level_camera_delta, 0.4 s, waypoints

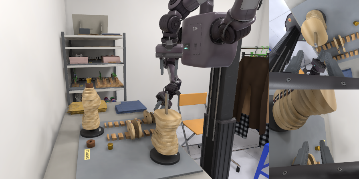R 134 372 1023, -52 46 -72, -53 -83 -15, 24. L 154 112 816, 7 97 23, -96 0 27, 49. Base. Camera 580, 0 23 97, 100 0 0

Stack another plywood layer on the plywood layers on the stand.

R431539552514502453500 L499500500500500500500 B500500500
